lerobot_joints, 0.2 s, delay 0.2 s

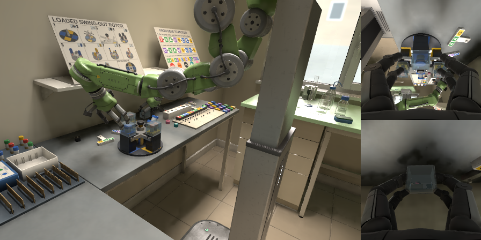R joints -1 16 19 46 11 -48 -75, 712 -195 41, 64 -1 -77, 2 100 0, 52, tips 19 -33 146, 18 35 146, -18 35 146, -18 -33 146. L joints 28 -19 78 40 86 -144 -144, 448 264 172, 0 -51 -86, 100 -1 1, 77, tips 18 47 146, 18 -46 146, -18 -47 147, -18 47 146. Torso joints 810. Base. Camera -255 838 527, 52 -78 -35, -82 -58 7
{"right_j1.pos": -0.7, "right_j2.pos": 16.2, "right_j3.pos": 19.2, "right_j4.pos": 45.6, "right_j5.pos": 10.7, "right_j6.pos": -47.6, "right_j7.pos": -74.7, "right_grip.pos": 41, "right_thumb_x.pos": 18.8, "right_thumb_y.pos": -33.3, "right_thumb_z.pos": 146.1, "right_index_x.pos": 18.4, "right_index_y.pos": 34.7, "right_index_z.pos": 146.2, "right_middle_x.pos": -18.4, "right_middle_y.pos": 34.8, "right_middle_z.pos": 146.0, "right_ring_x.pos": -18.4, "right_ring_y.pos": -33.4, "right_ring_z.pos": 145.9, "left_j1.pos": 27.9, "left_j2.pos": -19.5, "left_j3.pos": 77.8, "left_j4.pos": 40.2, "left_j5.pos": 86.1, "left_j6.pos": -144.3, "left_j7.pos": -143.5, "left_grip.pos": 61, "left_thumb_x.pos": 18.5, "left_thumb_y.pos": 47.0, "left_thumb_z.pos": 146.1, "left_index_x.pos": 18.4, "left_index_y.pos": -46.2, "left_index_z.pos": 146.1, "left_middle_x.pos": -18.4, "left_middle_y.pos": -46.6, "left_middle_z.pos": 146.8, "left_ring_x.pos": -18.4, "left_ring_y.pos": 47.2, "left_ring_z.pos": 146.2, "t1.pos": 810.1, "forward.pos": 0.0, "left.pos": 0.0, "turn_left.pos": 0.0}

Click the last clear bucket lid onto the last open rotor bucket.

{"right_j1.pos": -0.4, "right_j2.pos": 14.2, "right_j3.pos": 21.6, "right_j4.pos": 47.9, "right_j5.pos": 13.4, "right_j6.pos": -51.0, "right_j7.pos": -76.4, "right_grip.pos": 30, "right_thumb_x.pos": 18.9, "right_thumb_y.pos": -9.3, "right_thumb_z.pos": 139.1, "right_index_x.pos": 18.4, "right_index_y.pos": -0.2, "right_index_z.pos": 135.3, "right_middle_x.pos": -18.4, "right_middle_y.pos": 0.9, "right_middle_z.pos": 135.1, "right_ring_x.pos": -18.4, "right_ring_y.pos": -0.5, "right_ring_z.pos": 134.9, "left_j1.pos": 27.9, "left_j2.pos": -19.6, "left_j3.pos": 77.9, "left_j4.pos": 40.3, "left_j5.pos": 86.1, "left_j6.pos": -144.3, "left_j7.pos": -143.5, "left_grip.pos": 62, "left_thumb_x.pos": 18.4, "left_thumb_y.pos": 46.8, "left_thumb_z.pos": 146.1, "left_index_x.pos": 18.4, "left_index_y.pos": -45.8, "left_index_z.pos": 146.1, "left_middle_x.pos": -18.4, "left_middle_y.pos": -46.5, "left_middle_z.pos": 146.9, "left_ring_x.pos": -18.4, "left_ring_y.pos": 47.7, "left_ring_z.pos": 146.2, "t1.pos": 810.2, "forward.pos": 0.0, "left.pos": -0.1, "turn_left.pos": 0.0}
